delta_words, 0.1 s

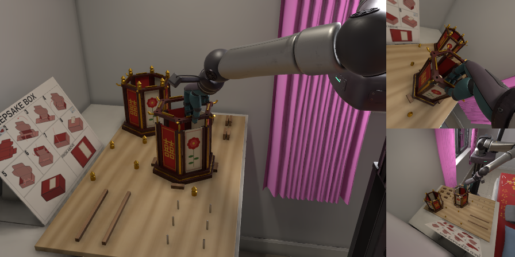R -2 464 920, -5 99 10, -35 -11 93, 9, tips 14 33 124, 23 57 126, 6 57 125, -10 41 57, -21 38 54. Base. Camera 696, 0 48 88, 100 0 0

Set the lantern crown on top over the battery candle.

R left 1 down 1 tipaway 0 close 9t503519493i498489496m499491496r500500500l500501500 B500500500
